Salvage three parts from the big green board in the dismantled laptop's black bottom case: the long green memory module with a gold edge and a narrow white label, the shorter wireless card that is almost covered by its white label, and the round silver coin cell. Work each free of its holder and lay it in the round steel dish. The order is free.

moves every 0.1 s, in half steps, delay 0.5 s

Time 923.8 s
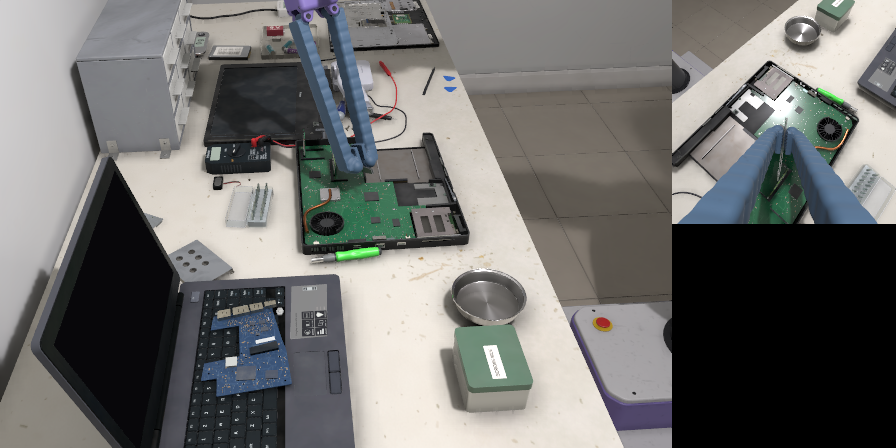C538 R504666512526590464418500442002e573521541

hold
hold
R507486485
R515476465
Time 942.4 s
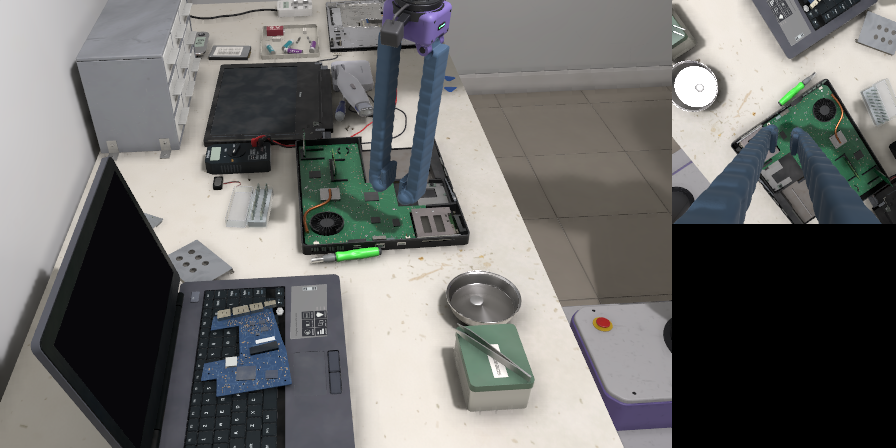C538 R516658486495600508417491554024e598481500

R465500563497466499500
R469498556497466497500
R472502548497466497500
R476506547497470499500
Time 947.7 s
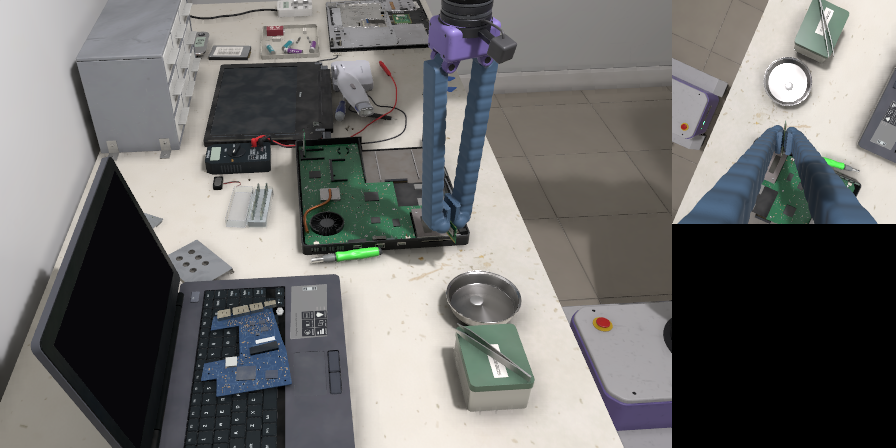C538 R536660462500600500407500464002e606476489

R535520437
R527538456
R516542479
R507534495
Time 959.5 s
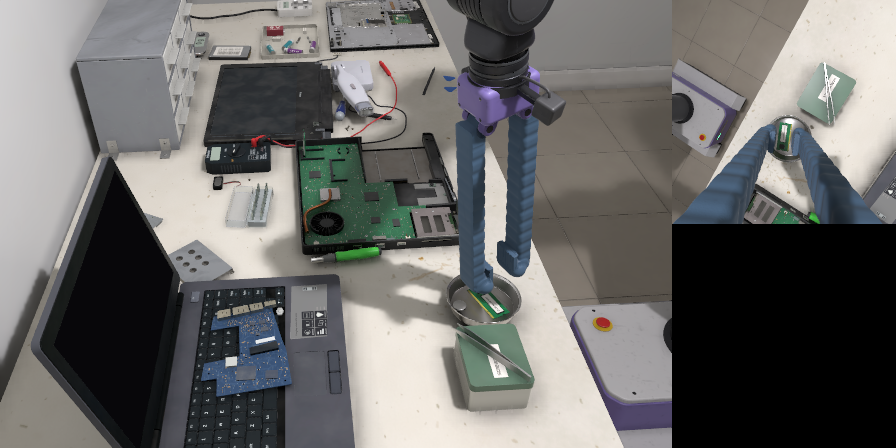C538 R549660430511599506413513453040e608486467

R497496437492488507500
R497496455494492506500
R499496475
hold
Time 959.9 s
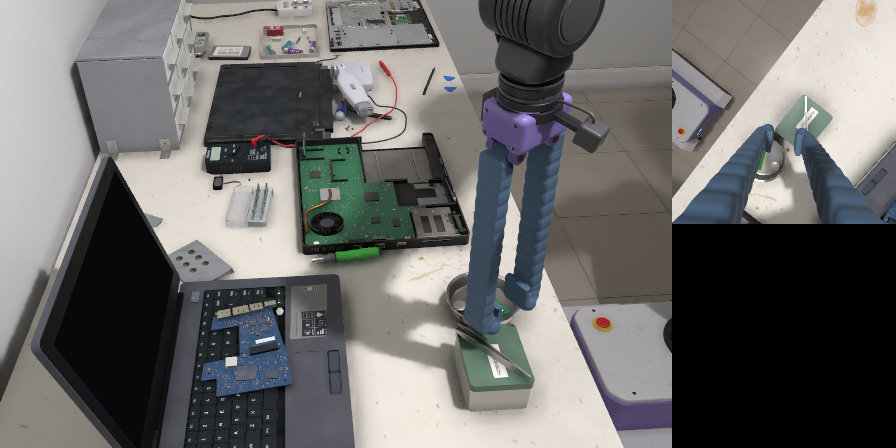C538 R548660409504600504420505440040e613489457

hold
hold
R501508502500498500484
R499520503
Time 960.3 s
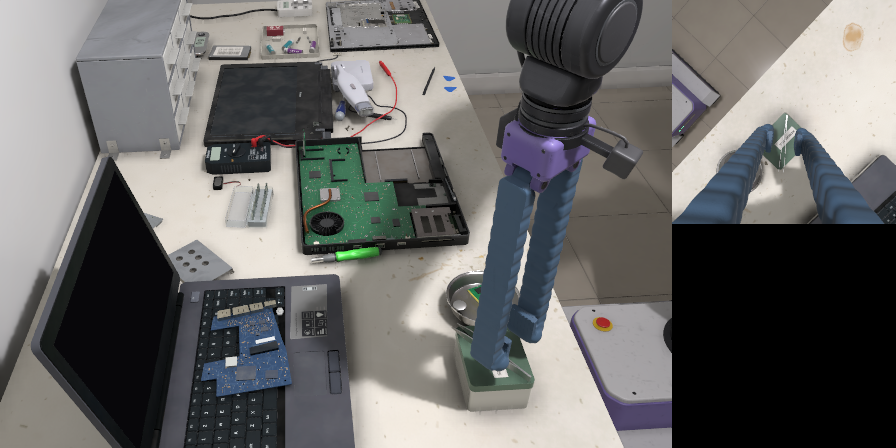C538 R547660399500600501424501435040e615491453

R499524503500498500500
R499520503498498501500
R501510502498498501500
hold
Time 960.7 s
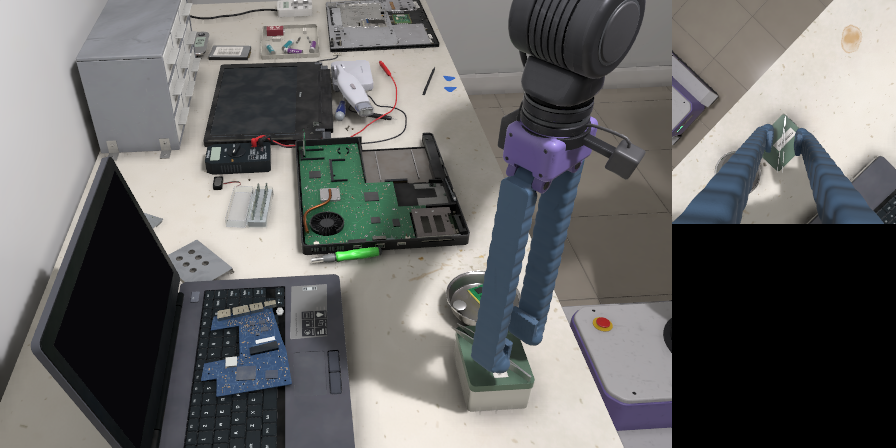C538 R547660399500600500424500435033e615491453

hold
hold
R502498499
R502500499
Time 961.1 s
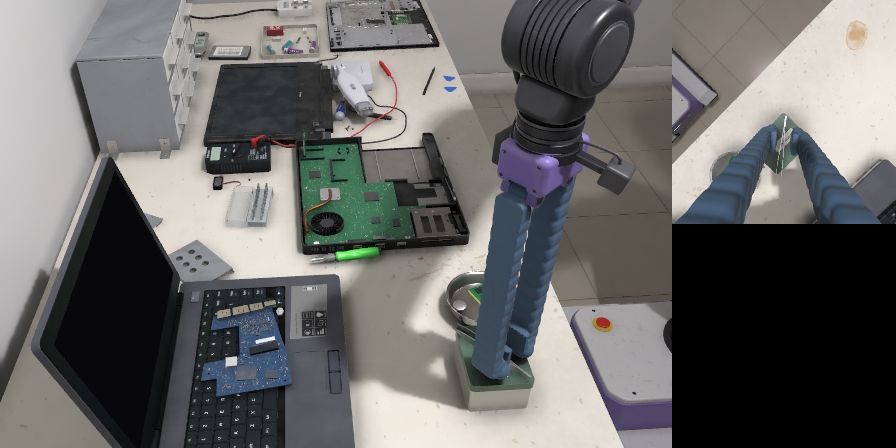C538 R547665399500600500425500434024e613493453

R502502499
R502502499
hold
R501500502
R501502502
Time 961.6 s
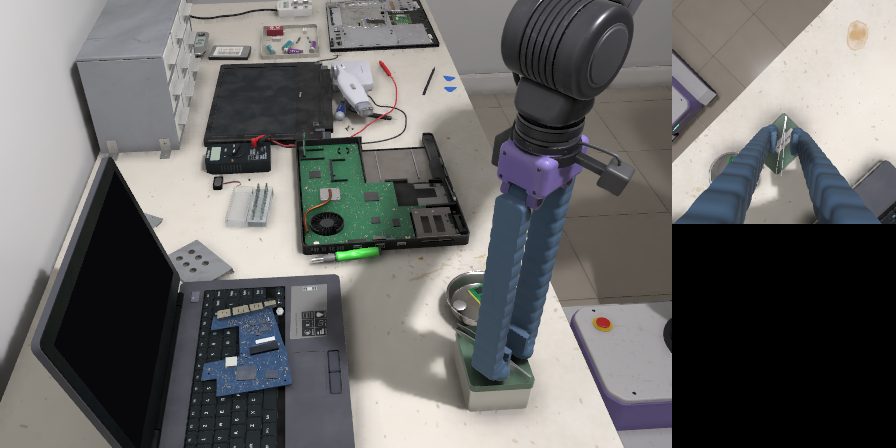C538 R547665399500600500425500434024e613493453

R502502499
R502496499
hold
hold
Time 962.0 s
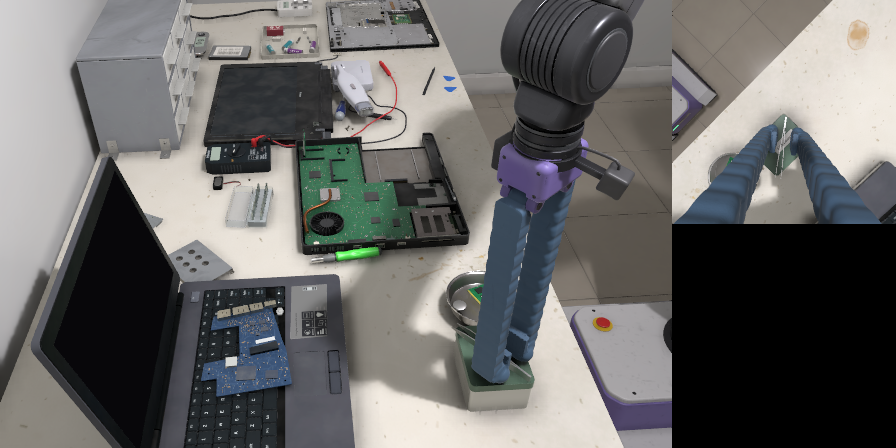C538 R547666399500600500425500434024e613494452

hold
hold
hold
R501498502500500500476
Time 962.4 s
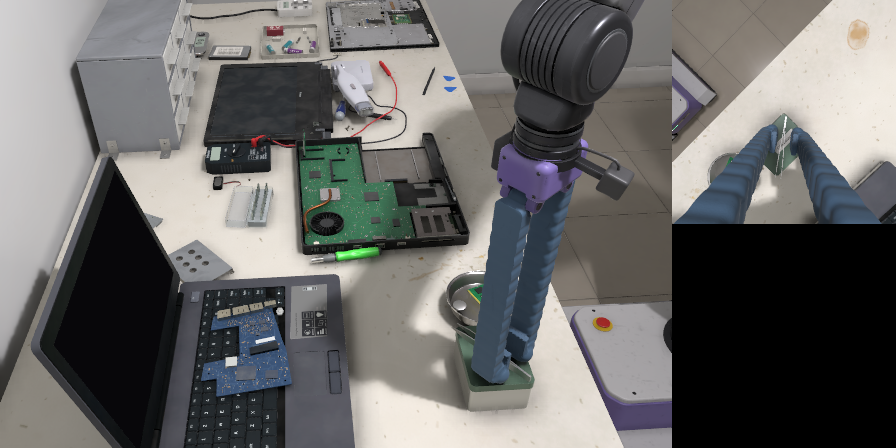C538 R547666399500600500425500434024e613494452

hold
R503496501
hold
R502496499
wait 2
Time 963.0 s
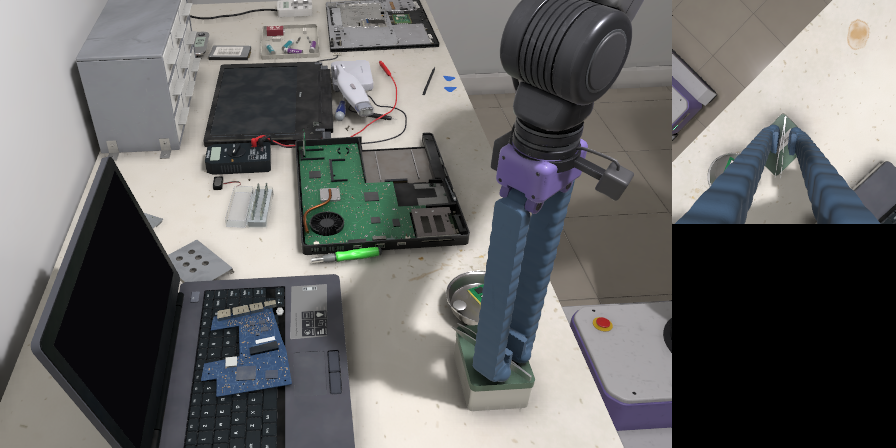C538 R547667399500600500425500434003e613494453

R501478504
R501460508
R500458517495506498500
R499470522489512493500
R497478522483518489500
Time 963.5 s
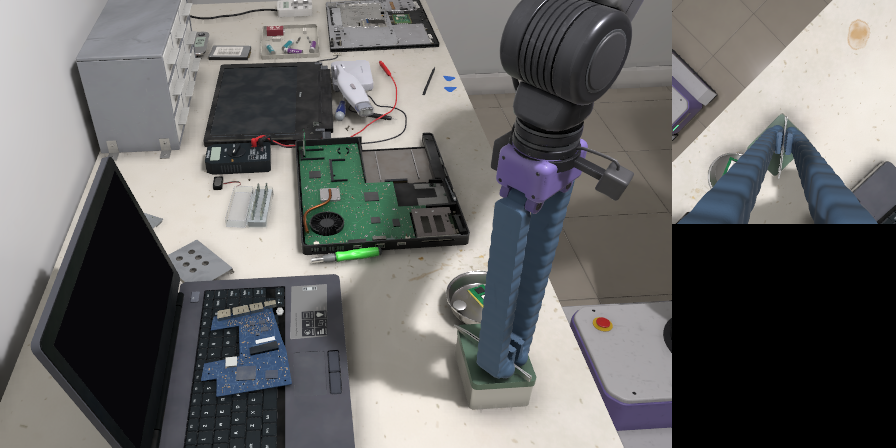C538 R547667399500600500425500434002e613494452

R498484524480522486500
R498486524478522487500
R499486526478522485500
R499488526478524487500
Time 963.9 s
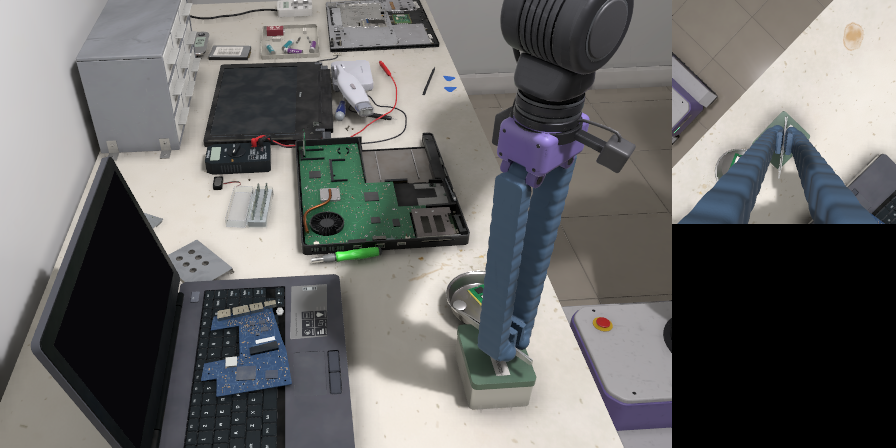C538 R547659402501600496422498437002e613488458

R496492525478524487500
R496494525476524487500
R495496523476522487500
R494506525475522490500
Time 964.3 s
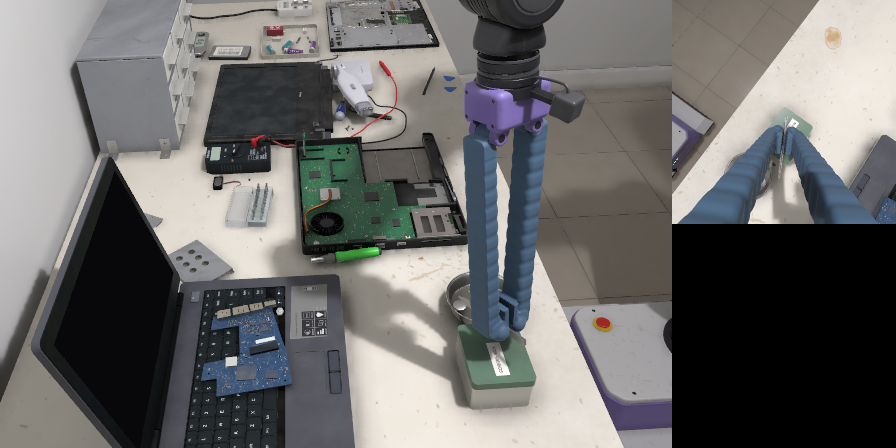C538 R546657408509598480413498451002e608484471

R493516528474520492500
R492522526475518494500
R493522522479516495500
R495518515484514497500
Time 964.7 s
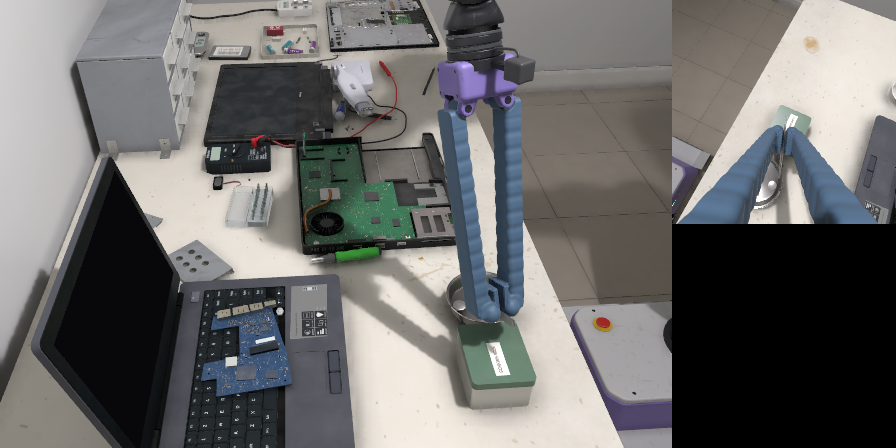C538 R545656413512591462405499468002e602484484

R497512510489510498500
R500504506
R501500502
hold
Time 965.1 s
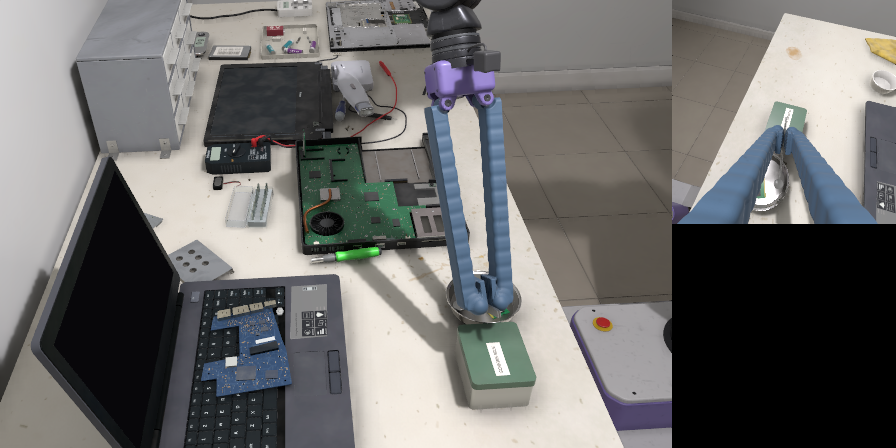C538 R543661418511582444402500481002e594488496

hold
R501500504498500501500
R501504508496500499500
R498506507
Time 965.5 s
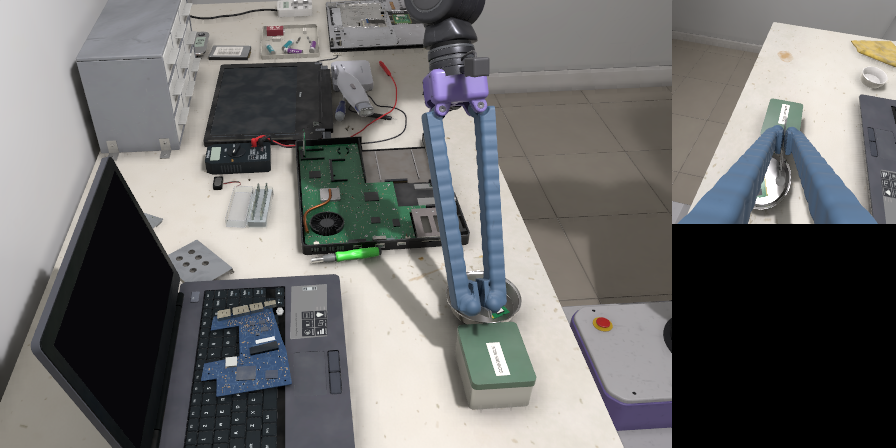C538 R542663420509579440401500486002e591491499

R499504503
R502502499
R504502501
hold
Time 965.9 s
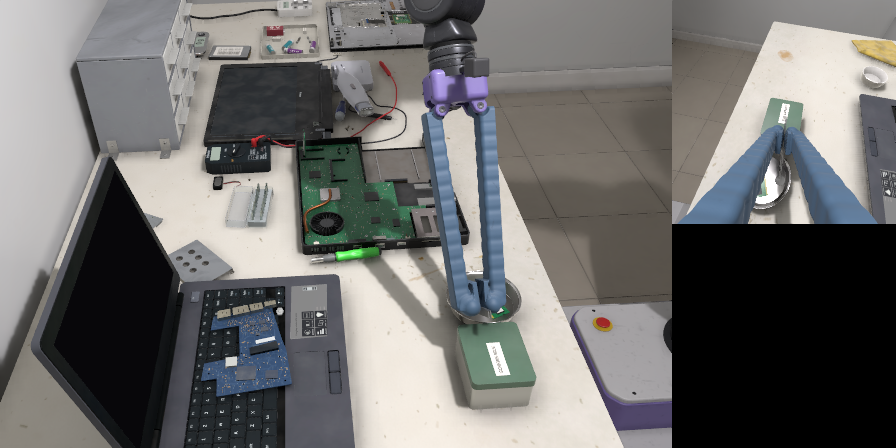C538 R542664421509579439401500485002e591491500

R507500502
R510498503
R510496503
R511496502
